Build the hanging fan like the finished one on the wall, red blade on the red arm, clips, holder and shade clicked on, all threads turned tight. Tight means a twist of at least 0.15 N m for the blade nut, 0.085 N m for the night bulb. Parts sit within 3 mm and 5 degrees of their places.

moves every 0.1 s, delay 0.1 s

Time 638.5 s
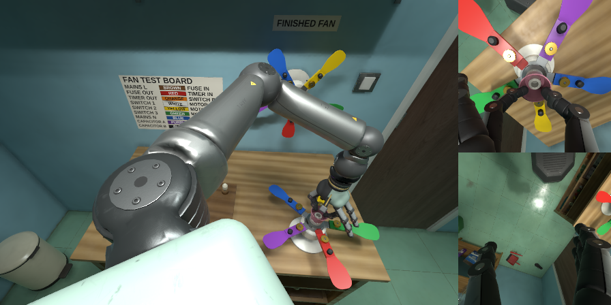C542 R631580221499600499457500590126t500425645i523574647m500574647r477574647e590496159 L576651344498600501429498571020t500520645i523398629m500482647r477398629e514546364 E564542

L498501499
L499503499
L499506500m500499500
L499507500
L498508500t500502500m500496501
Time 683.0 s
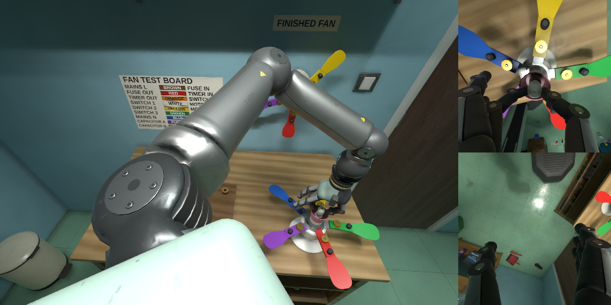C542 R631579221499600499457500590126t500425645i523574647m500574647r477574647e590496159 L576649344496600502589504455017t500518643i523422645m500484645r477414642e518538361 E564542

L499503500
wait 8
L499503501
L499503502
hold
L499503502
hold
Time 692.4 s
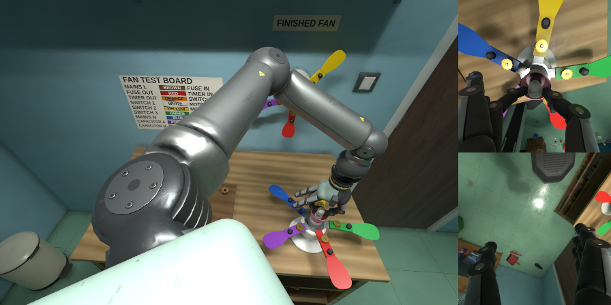C542 R631579221499600499457500590126t500425645i523574647m500574647r477574647e590496159 L575649344496600502590504456021t500521645i523411640m500482646r477415642e517538361 E564542

Li500499499m500498500r500499500
Lt500505500i500498498m500495500r500498499
Lt500506500i500492494m500494500r500490494
Li500490492m500494500r500490493
Li500490492r500493495
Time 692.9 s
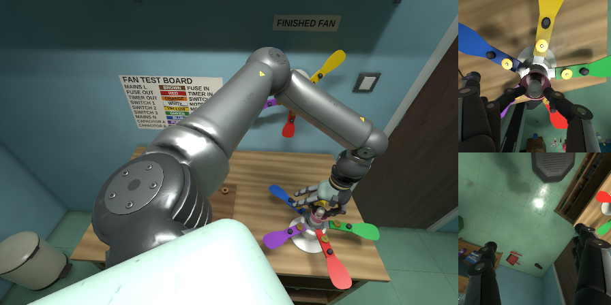C542 R631579221499600499457500590126t500425645i523574647m500574647r477574647e590496159 L575649343496600502590504456030t500525645i523408637m500477646r477410640e517538361 E564542

Li500493494r500490492
Lt500501500i500495496
Lr500493494
hold
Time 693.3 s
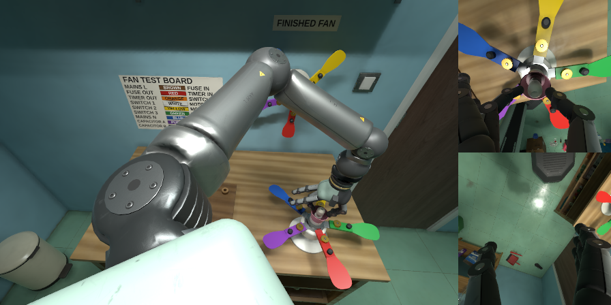C542 R631579221499600499457500590126t500425645i523574647m500574647r477574647e590496159 L575649343496600502590504456035t500527645i523399630m500474646r477402633e517538361 E564542

Lr500496496
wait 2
L499487500t500504500m500496500
L497473499t500505500m500495500
L493462495t500505500
L487456491
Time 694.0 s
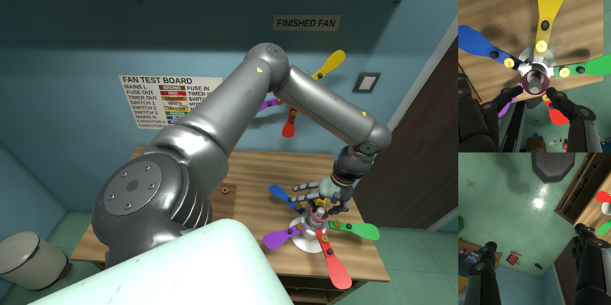C542 R631579221499600499457500590126t500425645i523574647m500574647r477574647e590496158 L575644343496600502590504456040t500529645i523398630m500472647r477401633e515535361 E564542

L479457487
L472463484
L469469482e477483504
L470475483
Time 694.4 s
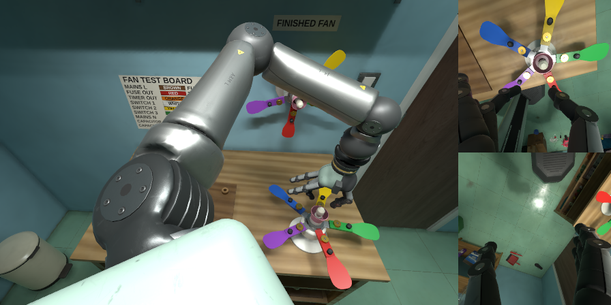C542 R631579221499600499457500590126t500425645i523574647m500574647r477574647e590496159 L567626339497600502590504456045t500532645i523398630m500469647r477401633e506527364 E564542

L475481485
L481486488e489490500
L490493494e496492498
L496497497
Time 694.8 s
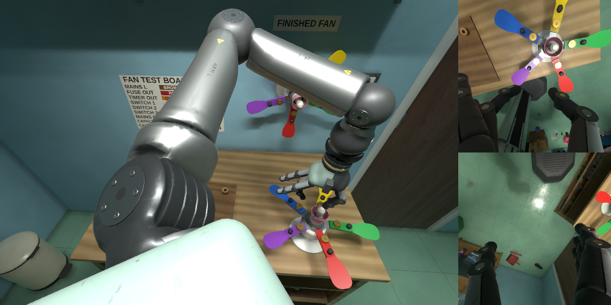C542 R631579221499600499457500590126t500425645i523574647m500574647r477574647e590496159 L557617333497600502590504456046t500532645i523398630m500469647r477401633e498522365 E564542

hold
hold
hold
hold
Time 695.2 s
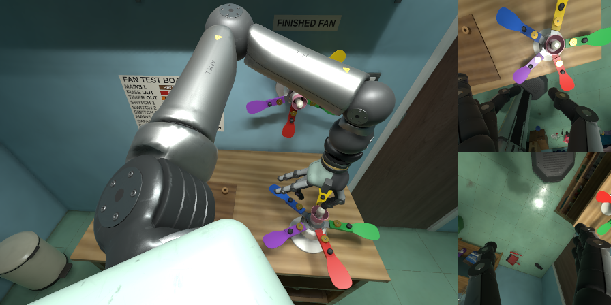C542 R631579221499600499457500590126t500425645i523574647m500574647r477574647e590496159 L556617332496600502590504456046t500532645i523398630m500469647r477401633e497520364 E564542

hold
hold
hold
hold
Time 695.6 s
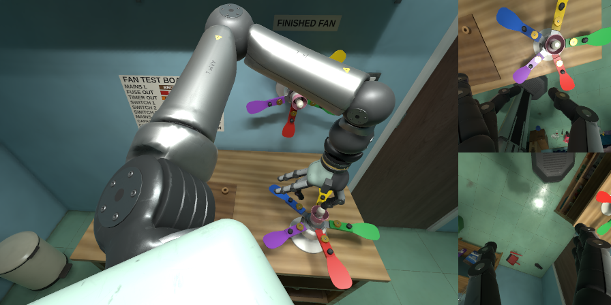C542 R631579221499600499457500590126t500425645i523574647m500574647r477574647e590496159 L556617332496600502590504456046t500532645i523398630m500469647r477401633e497521364 E564542

hold
hold
hold
hold
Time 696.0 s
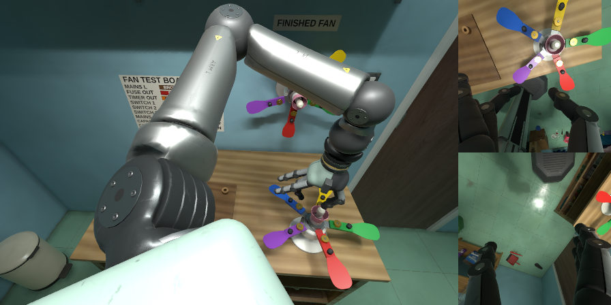C542 R631579221499600499457500590126t500425645i523574647m500574647r477574647e590496159 L556617332496600502590504456046t500532645i523398630m500469647r477401633e497521364 E564542

done
